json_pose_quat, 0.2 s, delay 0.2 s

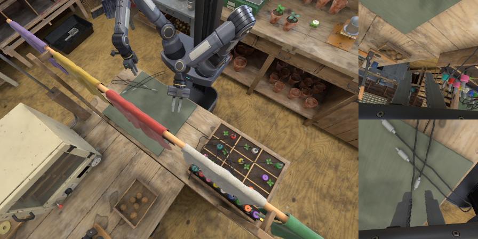R 420 -178 145, 7 17 -98, -83 -53 -16, 20. L 508 217 207, 74 31 -60, -54 80 -26, 19. Base. Camera 785 496 1018, -28 -26 -92, -59 81 -5
{"right": {"position": [0.420, -0.178, 0.145], "rotation": [0.094, -0.875, 0.475, 0.010], "gripper": 0.020}, "left": {"position": [0.508, 0.217, 0.207], "rotation": [0.445, -0.316, 0.838, 0.014], "gripper": 0.019}, "base": [0.000, 0.000, 0.000]}

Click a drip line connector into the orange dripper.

{"right": {"position": [0.429, -0.174, 0.093], "rotation": [0.202, -0.756, 0.581, 0.224]}, "left": {"position": [0.497, 0.127, 0.176], "rotation": [0.462, 0.020, 0.880, 0.109]}}
